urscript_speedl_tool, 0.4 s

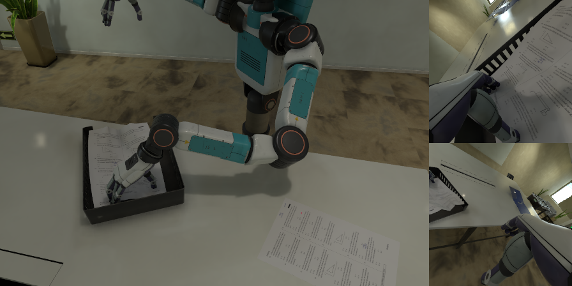R -306 403 1113, 0 100 0, -84 0 -54, 93, tips 15 -10 122, 21 103 119, 4 105 123, -13 105 119, -28 101 98. L -218 686 595, 1 100 0, 94 -1 35, 93, tips 15 10 122, 21 -104 119, 4 -107 122, -13 -106 120, -28 -101 99. Camera 703, 1 65 76, 100 -1 0

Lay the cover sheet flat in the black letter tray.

speedl(in_tool([0.000, 0.000, 0.000, 0.00, 0.00, 0.00]), a=5) # right
rq_move(0) # right
set_thumb([0.000, 0.000, 0.000]) # right
set_index([0.000, 0.000, 0.000]) # right
set_middle([0.000, 0.000, 0.000]) # right
set_ring([0.000, 0.000, 0.000]) # right
set_little([0.000, 0.000, 0.000]) # right
speedl(in_tool([0.000, 0.000, 0.000, 0.00, 0.00, 0.00]), a=5) # left
rq_move(24) # left
set_thumb([0.002, -0.003, 0.001]) # left
set_index([0.000, 0.000, 0.000]) # left
set_middle([0.000, 0.007, 0.002]) # left
set_ring([0.000, 0.000, 0.000]) # left
set_little([0.000, 0.000, 0.000]) # left
